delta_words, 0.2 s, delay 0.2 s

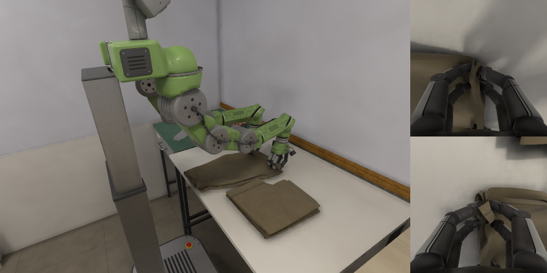R 345 668 943, -6 100 -3, -88 -7 -46, 3, tips 18 4 144, 18 23 145, -18 20 145, -18 0 144. L 244 667 1105, -6 100 -3, 88 7 46, 2, tips 18 0 146, 18 -18 146, -18 -16 145, -18 1 145. Base. Camera 684, -3 44 90, 100 6 0

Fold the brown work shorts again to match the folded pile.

R left 2 near 3 tipright 1 close 3t500521485i500464483m500465483r500530478 L left 2 up 2 tipaway 1 tipright 1 close 2t500475483i500537480m500535481r500468476 B500500500
